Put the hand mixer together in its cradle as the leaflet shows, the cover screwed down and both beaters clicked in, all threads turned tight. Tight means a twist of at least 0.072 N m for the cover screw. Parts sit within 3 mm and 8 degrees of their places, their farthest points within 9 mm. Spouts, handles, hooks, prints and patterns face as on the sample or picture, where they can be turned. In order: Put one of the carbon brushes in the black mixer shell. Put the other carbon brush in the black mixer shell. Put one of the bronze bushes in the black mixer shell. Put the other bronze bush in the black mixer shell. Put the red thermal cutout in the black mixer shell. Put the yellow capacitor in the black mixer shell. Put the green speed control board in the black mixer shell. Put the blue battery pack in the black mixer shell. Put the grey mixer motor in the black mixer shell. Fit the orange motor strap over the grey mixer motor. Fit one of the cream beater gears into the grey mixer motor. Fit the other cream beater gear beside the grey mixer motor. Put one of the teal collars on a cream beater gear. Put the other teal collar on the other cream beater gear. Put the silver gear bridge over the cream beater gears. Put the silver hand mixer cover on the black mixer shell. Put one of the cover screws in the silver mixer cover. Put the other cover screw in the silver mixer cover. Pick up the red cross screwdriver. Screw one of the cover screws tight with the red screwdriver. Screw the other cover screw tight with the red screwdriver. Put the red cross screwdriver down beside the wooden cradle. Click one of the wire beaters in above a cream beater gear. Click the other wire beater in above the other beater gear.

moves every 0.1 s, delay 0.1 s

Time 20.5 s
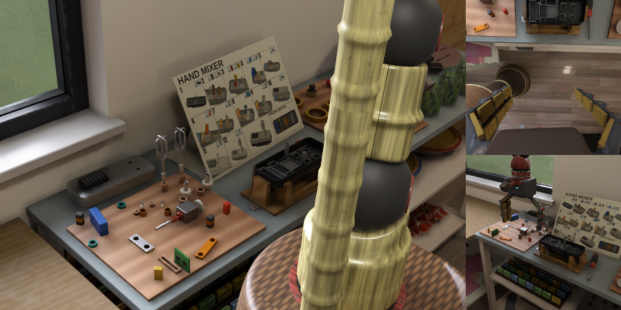C534 R589692553500600500566500575132e569546484

hold
hold
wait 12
R492499499
R483500501
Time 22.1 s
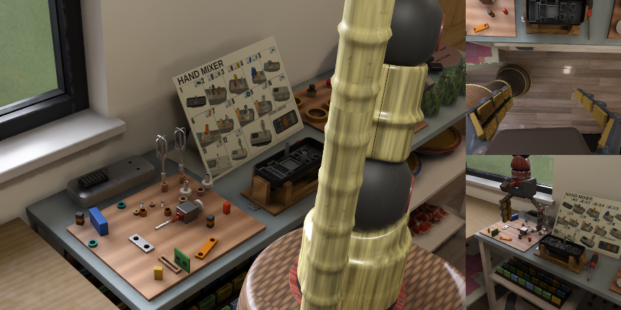C534 R589692553500600500566500575132e568546484

R471501502
R461502503500501500500
R453502504
R449503506
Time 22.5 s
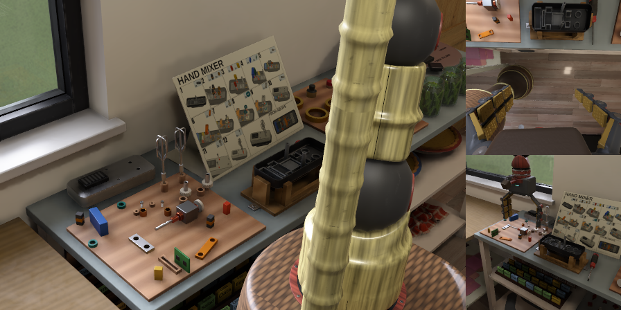C534 R575693554501600499567500574132e561546486

R448503506
R448503505501501501500
R447503505
R447504505
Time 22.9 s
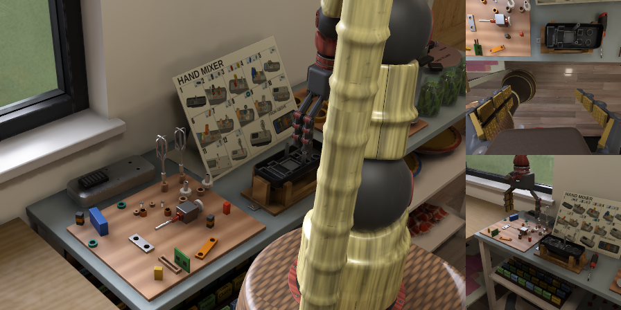C534 R552695557501600500568499573132e551547488

R447504505500501501500
R447505505
R447505506
R447507505
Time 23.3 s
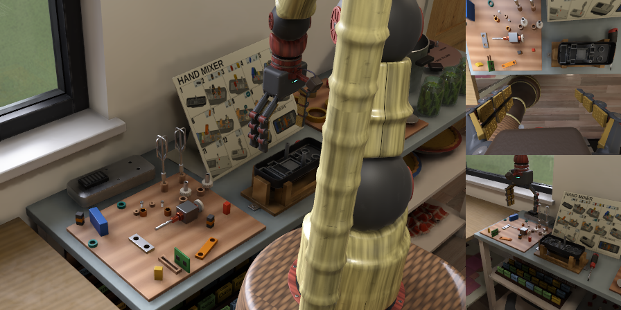C534 R529698559501600500569499573132e540550491

R447507506501501502500
R448508505
R448508506
R448508506500500501500
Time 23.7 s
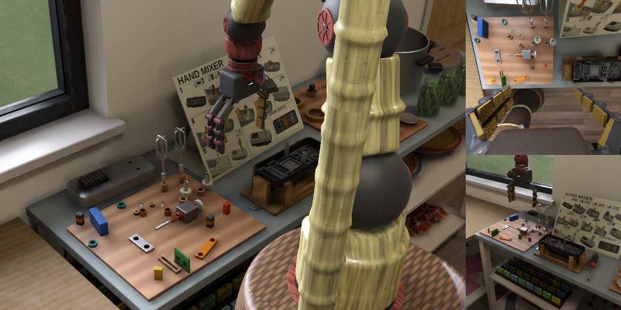C534 R506701562501600500570499572132e529555495

R448509506500501501500
R448510506
R448509505
R449509506
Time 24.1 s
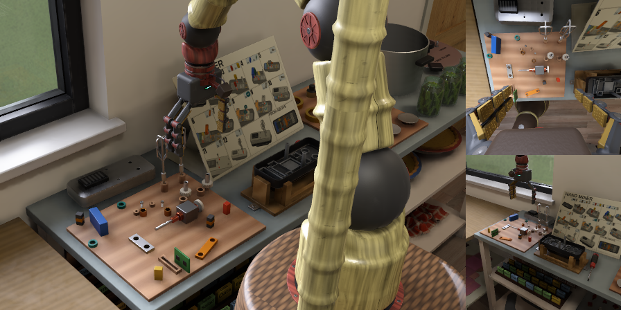C534 R483706564501600500570500571132e516563499

R453508505501501501500
R460507504
R471504503
R482502502500500501500
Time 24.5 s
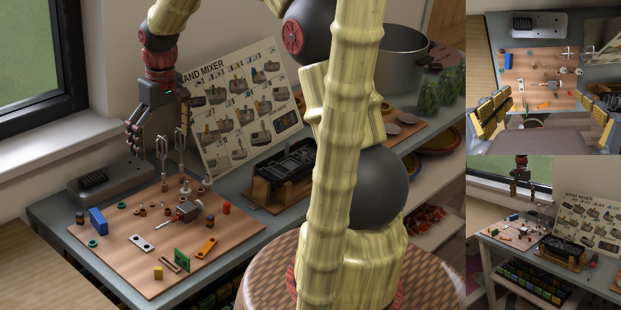C534 R464710566501600500571499570132e506570501

R492500501
hold
hold
hold
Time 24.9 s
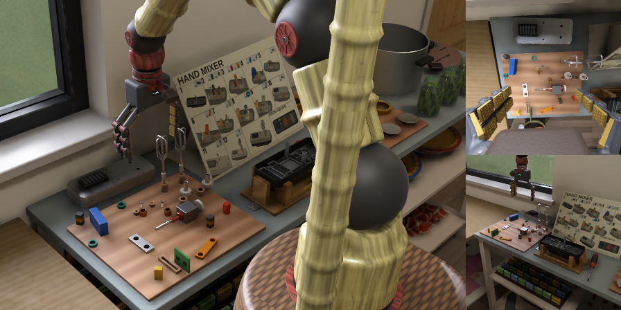C534 R461711567500600500571500570132e505571502

hold
hold
R500497498
hold
R501497498
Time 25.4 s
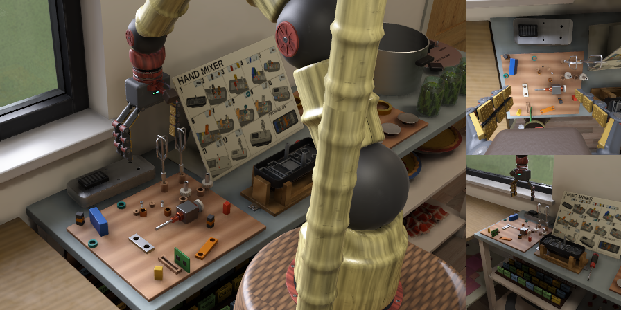C534 R461711566500600500571500570132e505570501

hold
hold
hold
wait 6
R504494498500499500460
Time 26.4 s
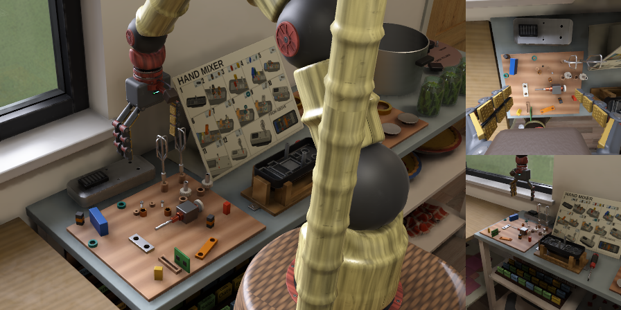C534 R461711566500600500571500570132e505570501

R510491496500498500460
R522497493500495500460
R534507489500493500500
R542517488500492500460
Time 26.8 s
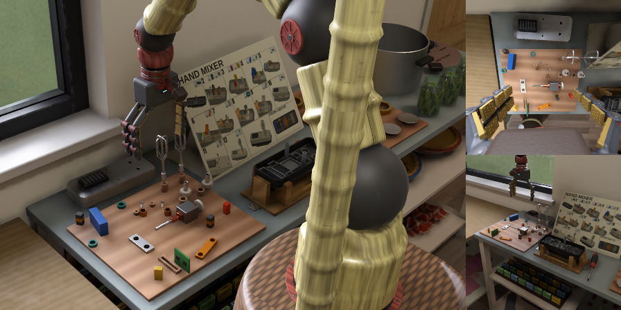C534 R469711564500600500566500575122e510567500

R543523488500491500460
R539531488500491500460
R534536490500492500460
R532539490500493499460
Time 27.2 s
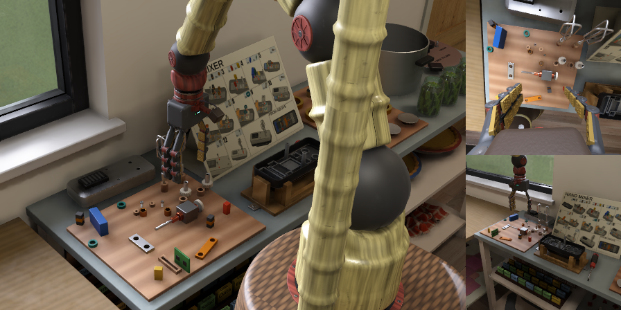C534 R486724560499600500556501583086e516570504

R530538491501493499466
R524534491501495500500
R517528493500496500500
R509522496
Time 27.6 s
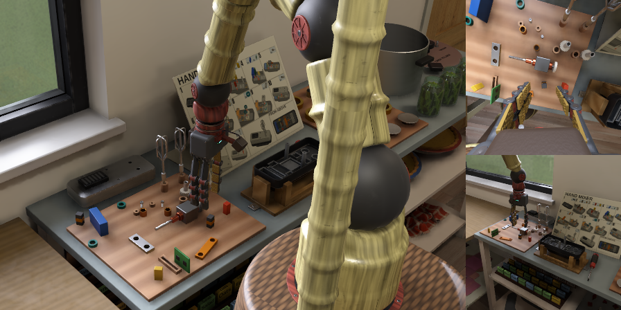C534 R497740557500600500549500587052e518578511

R503515498
R500507499501500500500
R500501498
hold
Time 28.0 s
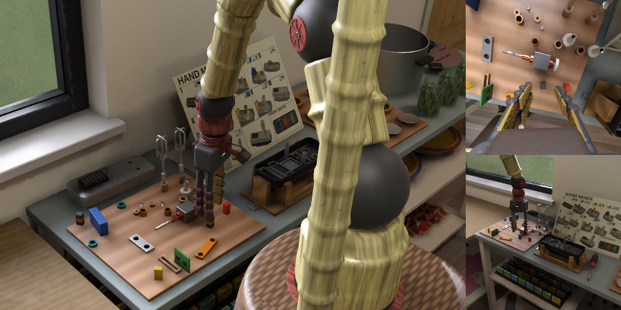C534 R498744557500600500548500588052e518582512

hold
hold
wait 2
R500498499
hold
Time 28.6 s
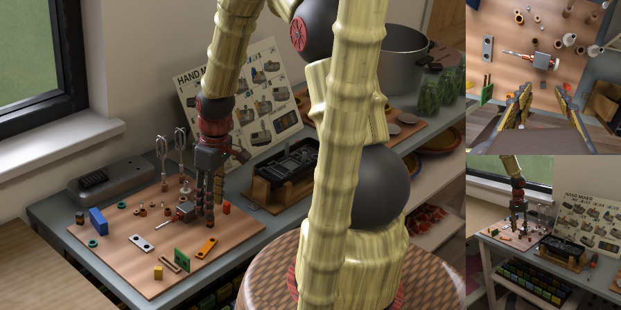C534 R498744557500600500548500588052e518582512

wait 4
R500501499500500500480
R499504499
R499506499500499500500
R499506499
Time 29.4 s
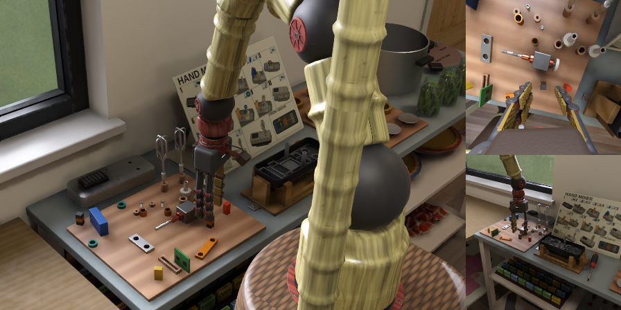C534 R497746557500600500548500588052e517583513

R500507498
R500507498
R500508499
R500508499
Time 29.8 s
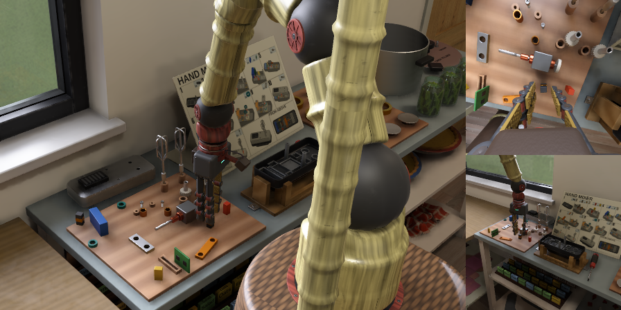C534 R497750557500600500547500588032e517587515

hold
R500500499
hold
hold
R500498499500499500477
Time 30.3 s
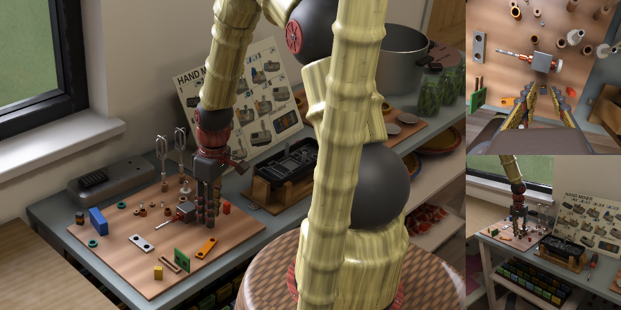C534 R497752557500600500547500588032e516588515

hold
hold
hold
hold
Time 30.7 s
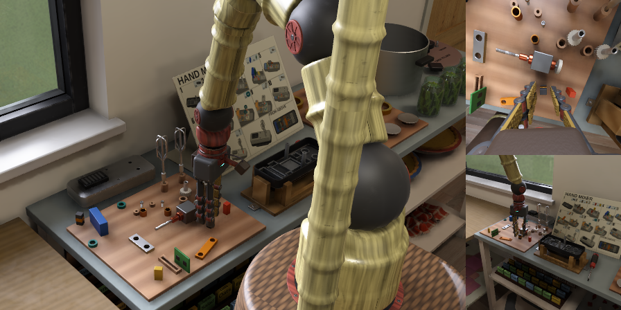C534 R497752557500600500547500588028e516588515

hold
hold
hold
hold
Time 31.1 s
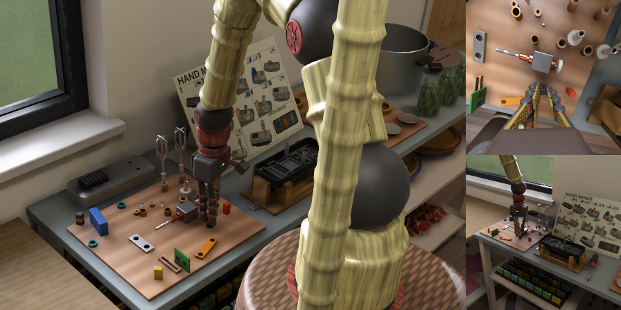C534 R497752557500600500547500588015e516588515

hold
hold
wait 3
R500490499
R502482500500499500500
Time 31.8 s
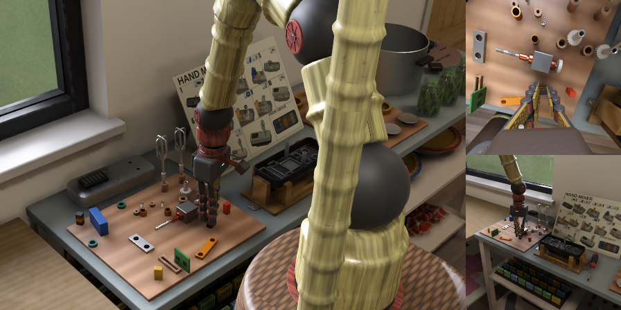C534 R497752557500600500547500588015e517587515

R508475507501495500500
R516472513500491500500
R522473520500487500500
R527476524500484499500
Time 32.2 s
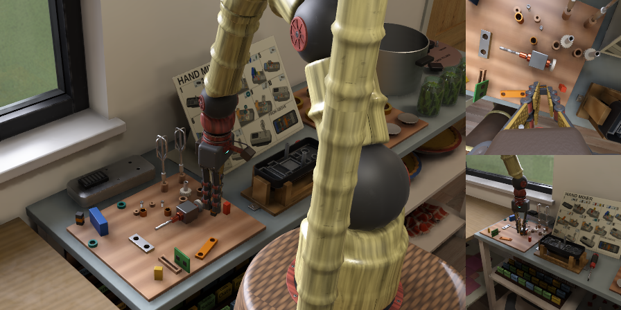C534 R502741562500600500538500593015e523580513

R528477526500482499500
R528477527500482499500
R528478526500482500500
R528479525500482500500
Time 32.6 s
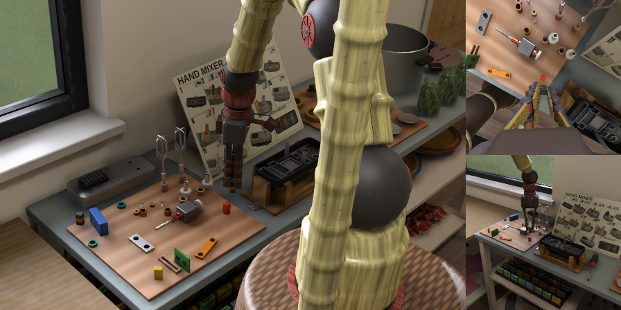C534 R512733572500600500516500599015e529577515

R528481525501483499500
R528483526501483499500
R528485526501482499500
R528486526500482500500
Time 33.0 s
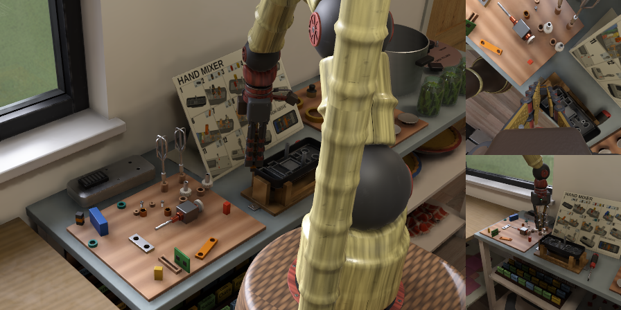C534 R525725586500600500486500599015e539576518

R528488526500483500500
R528490526501483500500
R528490526501482499500
R528492525501482499500
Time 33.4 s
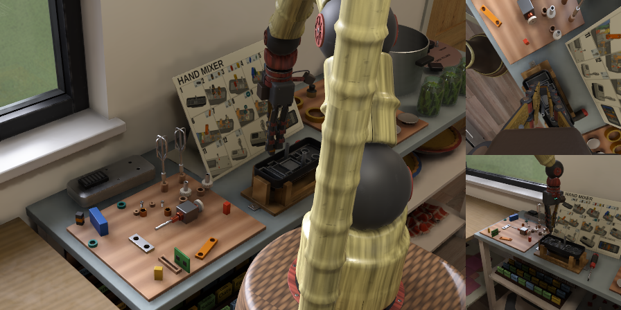C534 R537721598500600500460500592015e546580522

R527494525501483500500
R526496524501484500500
R522500520501486500500
R517506514500489500500
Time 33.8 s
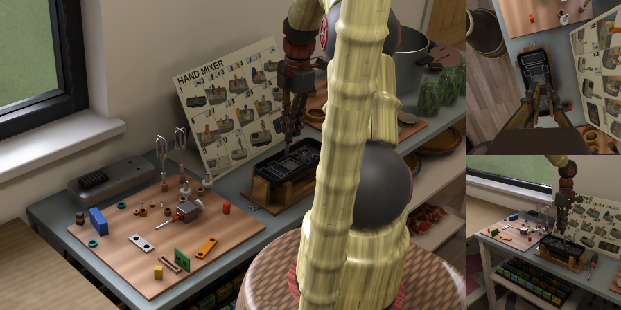C534 R547719608500600500441500581015e551584525

R511511510501493499500
R507513507501495499500
R504515503
R503517500501498500500
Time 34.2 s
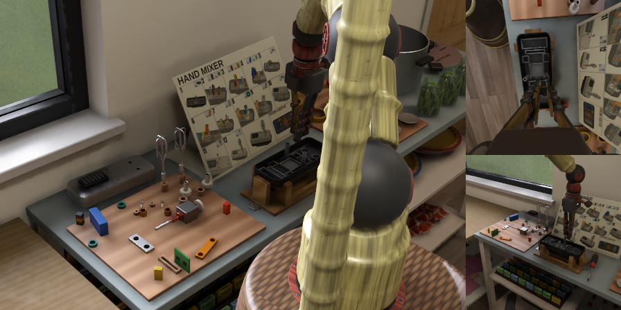C534 R553725614500600500431500572015e554592530

R501516499
R500513498
R500506499
hold
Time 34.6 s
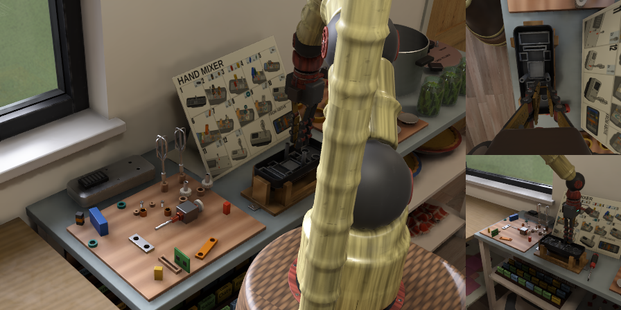C534 R554732614500600501430500571015e554596532

hold
hold
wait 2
R500497498
hold
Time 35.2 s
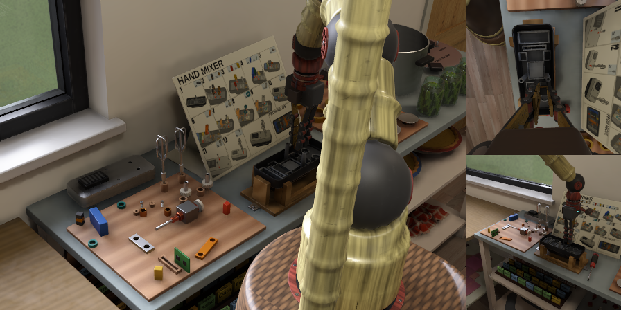C534 R554732615500600501430500571015e554596532

hold
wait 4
R499501498
R499504498
R499506498
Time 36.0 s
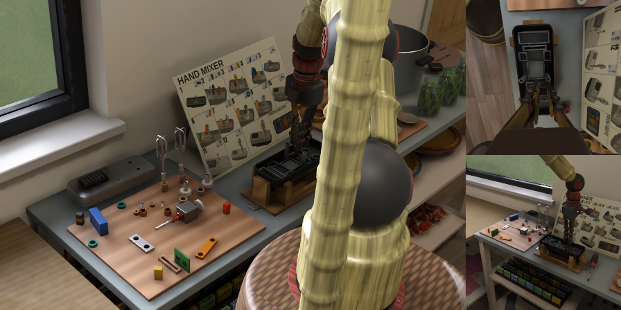C534 R553733614500600501430500571015e554597532

R499505498
R499505498
R500504499
R500505498
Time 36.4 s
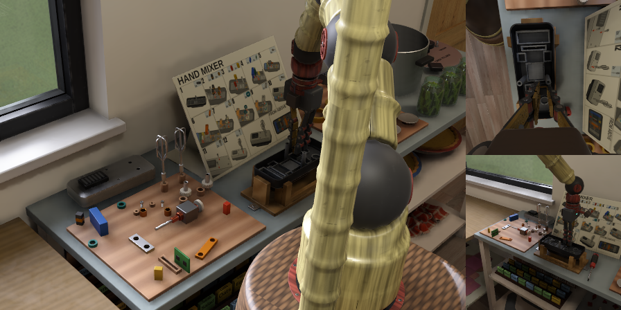C534 R553736614500600501430500571015e553599532

R500505498
R500504498
hold
hold
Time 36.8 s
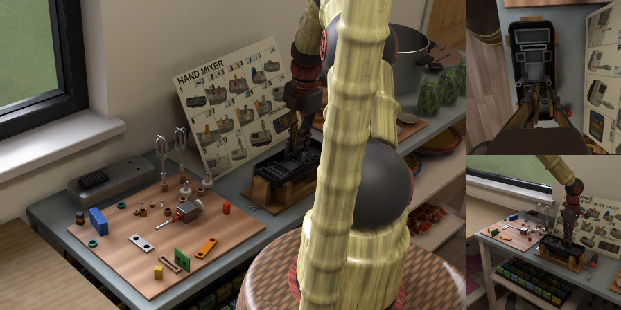C534 R553737614500600501430500571015e554600533

R500500498500500500510
R500499498500500500506
R500498498
hold
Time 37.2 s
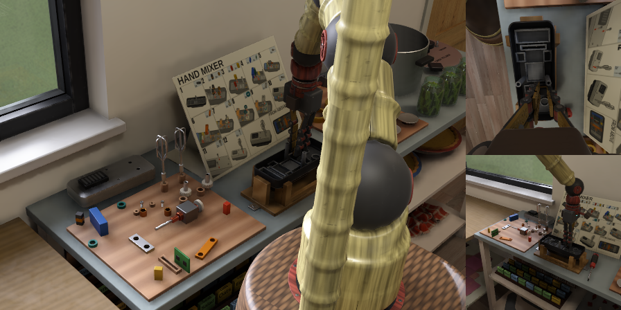C534 R553737614500600500430500571019e553600533

hold
hold
hold
hold
R500494499
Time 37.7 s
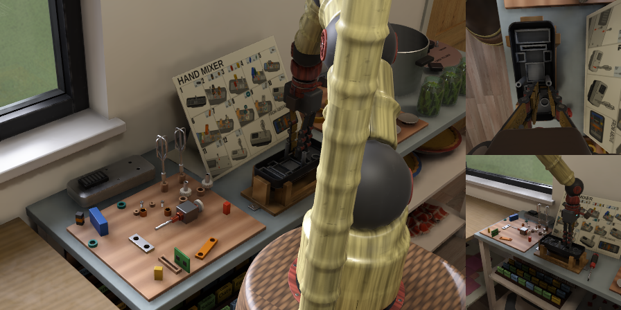C534 R553737614500600501430500571021e554599533

R500489499
R500487499
R500489499
R500493499
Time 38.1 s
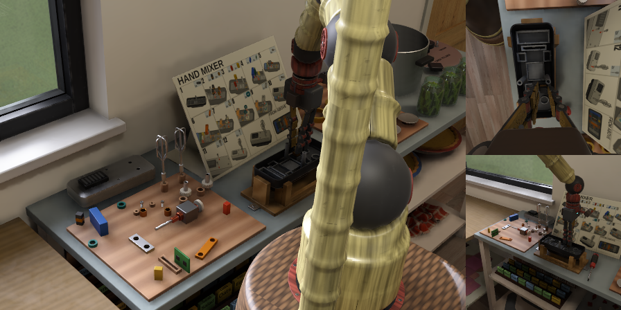C534 R553734614500600501430500571021e553597532

hold
hold
hold
R500498498500500500479
hold
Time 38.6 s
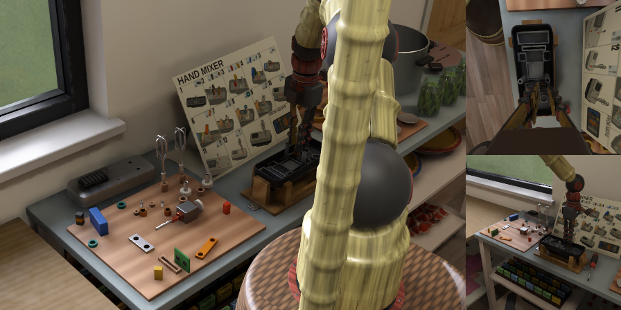C534 R553733615500600501430500571021e553597532

hold
hold
hold
hold
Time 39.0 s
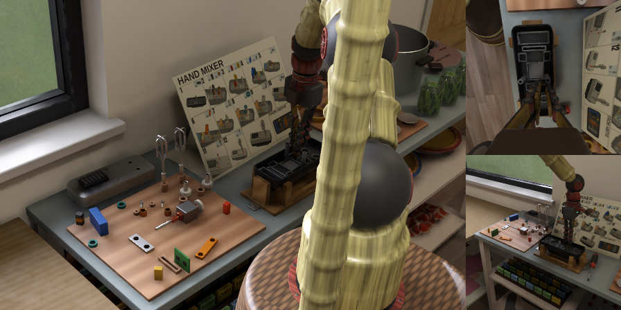C534 R553733614500600500430500571003e553597532

hold
hold
hold
hold
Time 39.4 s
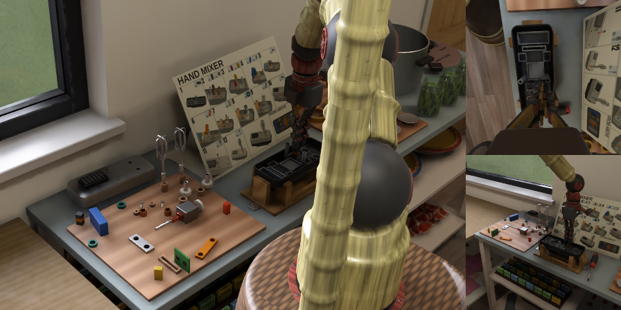C534 R553733614500600500430500571000e553597532

R500501498
R500504498499500501500
R500506499
R500505499
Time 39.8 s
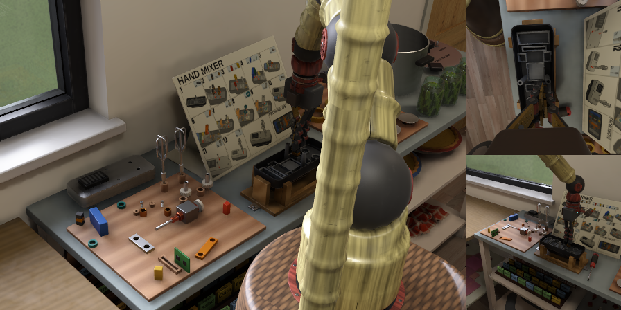C534 R553735615499600499430500571000e554599533

R500504498
R500506497
R500509497
R500511497
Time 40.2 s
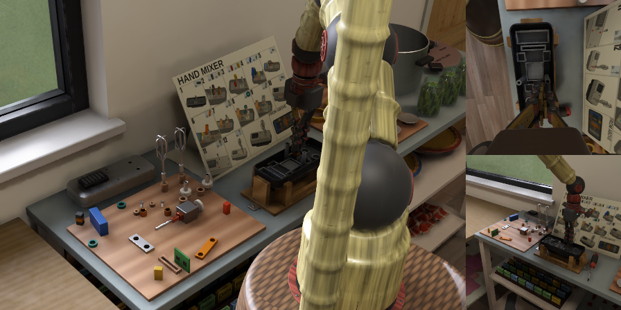C534 R553735615500600500430500571000e554600533

hold
hold
R500503497500500500526
R499495496
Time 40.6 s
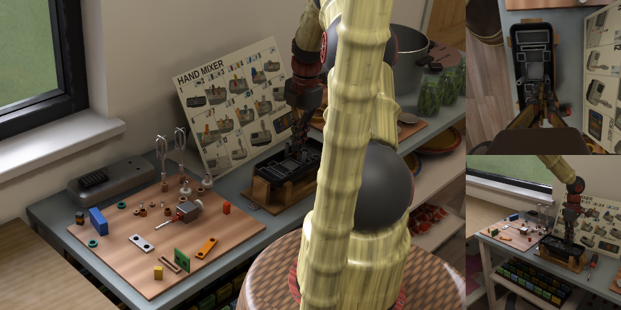C534 R553735615500600500430500571000e554600533

R492482492500502500500
R483470486501503500500
R471473478501505500500
R461487470500507500500
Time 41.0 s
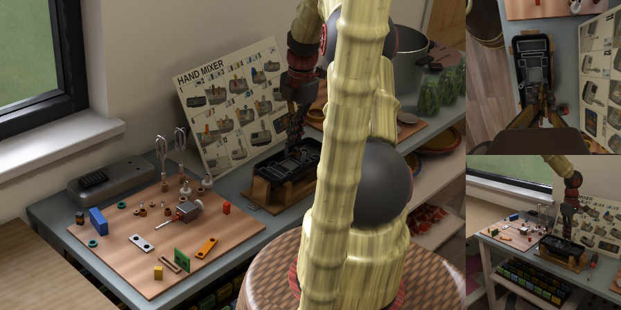C534 R546727610500600500433500574005e550589528

R456498468499507500500
R456500471499507500500
R457501471499508500500
R456500470500508501500
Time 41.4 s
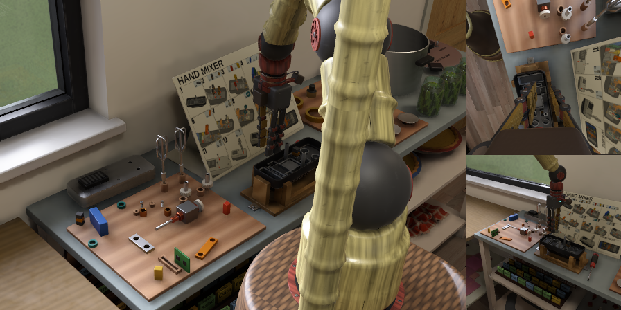C534 R527727597500600500442500581032e539583523

R456500469500508501500
R455500470500508500500
R454501472500507500500
R453501474499507501500
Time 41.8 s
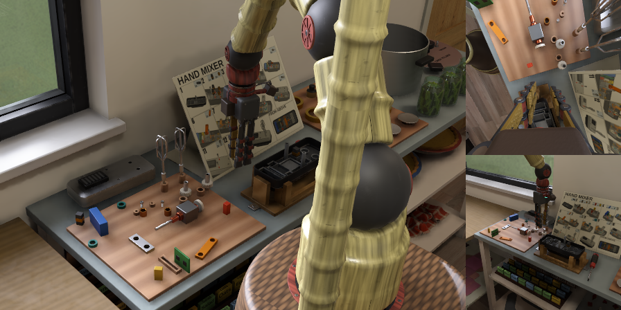C534 R508728584501600500452500588032e528580517

R453501476499508501500
R453502477500508501500
R452502478500507501500
R451503479500507501500
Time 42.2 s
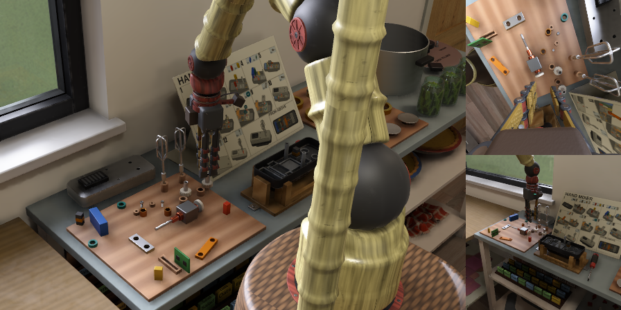C534 R490730575500600500461500592032e519579513

R450503482500508500500
R450504484500508500500
R450504485500507501500
R450505486500507501500
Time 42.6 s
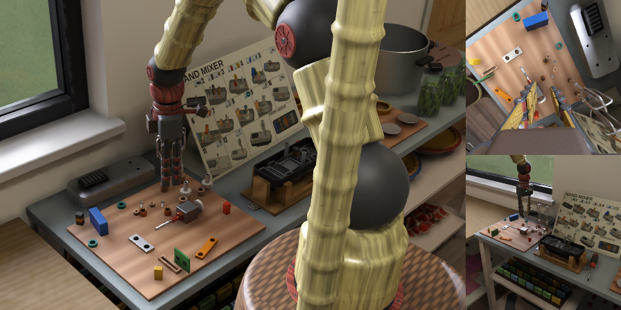C534 R466732567501600500473500596032e504583508

R449504488500508501500
R449505489500508501500
R449505489500507501500
R449505489500507501500
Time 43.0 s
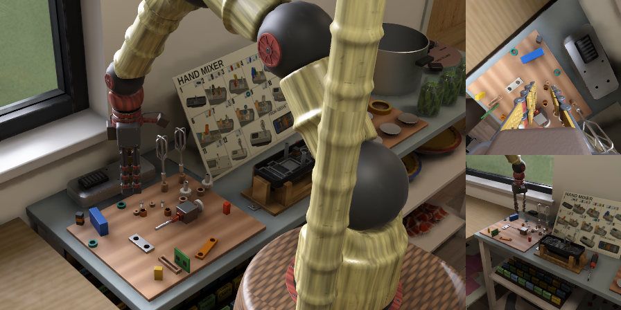C534 R446735562500600500483500599032e494588506

R449505490500507501500
R451505490500507501500
R459507491500506501500
R468509493500505501500
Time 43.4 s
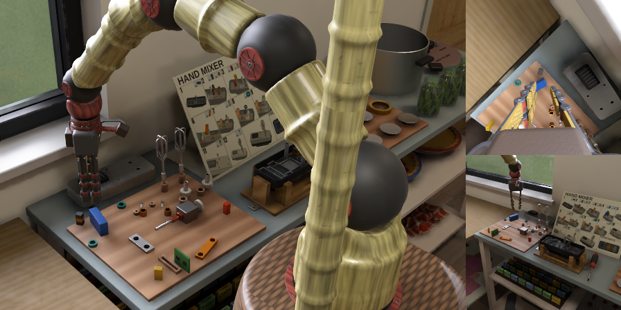C534 R424738557501600500494500600032e482597503

R483512496
R494512499500501501500
R501507500
hold
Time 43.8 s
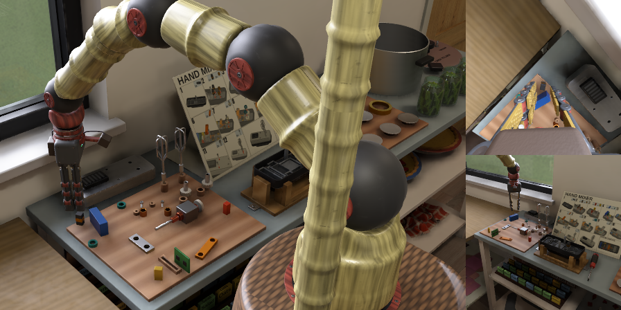C534 R417744556500600499497501600032e477605502

hold
hold
hold
hold
R502499501
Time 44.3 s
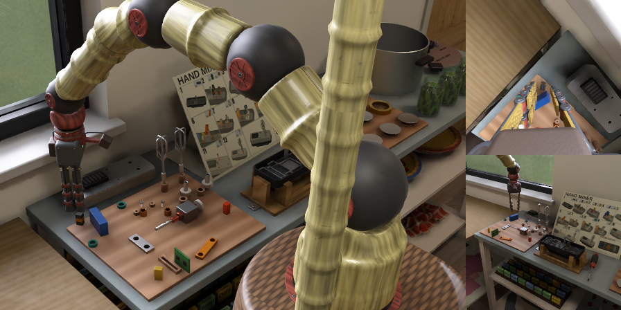C534 R417744556500600500497500600032e477605502

hold
hold
R502498500
hold
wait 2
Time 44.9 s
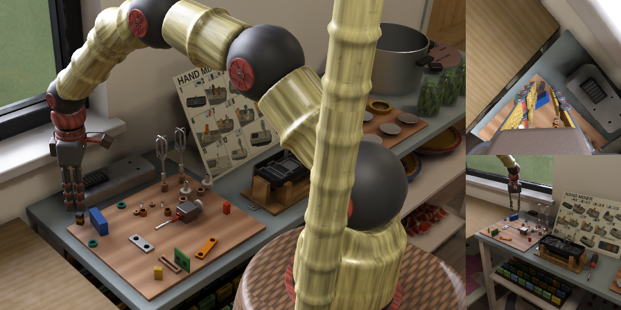C534 R418744556500600500497500600032e477605502

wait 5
R501498499500503500490
R501498499500506500500
R501498499501509501500
R501498499501512501500
